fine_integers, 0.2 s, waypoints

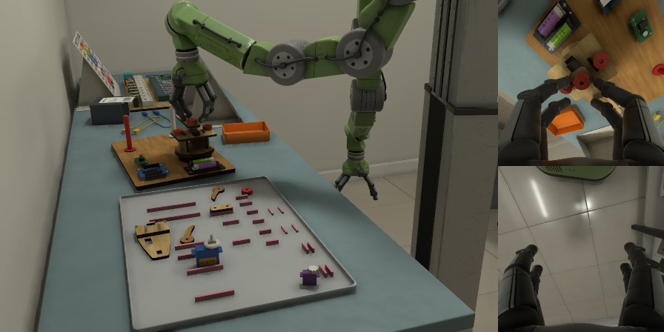R 71 -458 519, 0 0 -100, 99 13 0, 126, tips 18 -74 147, 18 74 147, -18 74 147, -18 -74 147. L 564 -42 951, -3 -9 -100, 97 -25 -1, 34, tips 18 26 147, 18 -25 146, -18 -24 146, -18 24 147. Base. Camera 314 1284 1314, 8 -93 -36, -100 -7 -3
7061,-45832,51941,-20693,-23619,-28,12610,1842,-7387,14666,1842,7370,14671,-1842,7370,14671,-1842,-7369,14671,56393,-4159,95122,24398,18932,-1234,3410,1845,2559,14697,1842,-2452,14648,-1842,-2428,14643,-1842,2439,14669,0,0,0

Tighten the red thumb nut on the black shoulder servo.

7064,-45835,51933,-20646,-23648,22,12610,1842,-7381,14668,1842,7362,14675,-1842,7362,14675,-1842,-7362,14674,57309,-4162,95144,18551,24433,-911,3453,1848,2629,14695,1842,-2532,14642,-1842,-2299,14616,-1842,2311,14639,-56,-17,-2
